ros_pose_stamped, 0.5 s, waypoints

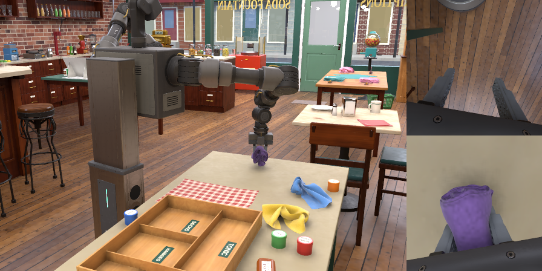R 431 -386 48, -1 0 -100, 50 -87 -1, 36. L 412 238 248, 0 0 -100, -7 100 0, 59. Base. Camera -1203 -1214 657, 79 56 -26, 58 -82 0
right_pose: {position: {x: 0.4314, y: -0.3861, z: 0.0484}, orientation: {x: -0.966, y: -0.259, z: 0.003, w: 0.003}}
right_gripper: {position: 0.0357}
left_pose: {position: {x: 0.4119, y: 0.2376, z: 0.2478}, orientation: {x: 0.035, y: -0.999, z: -0.002, w: 0.002}}
left_gripper: {position: 0.0589}
base: {forward: 0.0000, left: 0.0000, turn_left: 0.000}

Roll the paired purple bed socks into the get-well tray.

right_pose: {position: {x: 0.4302, y: -0.3834, z: 0.1064}, orientation: {x: -0.968, y: -0.250, z: 0.001, w: 0.004}}
right_gripper: {position: 0.0327}
left_pose: {position: {x: 0.4118, y: 0.2378, z: 0.2478}, orientation: {x: 0.035, y: -0.999, z: -0.002, w: 0.002}}
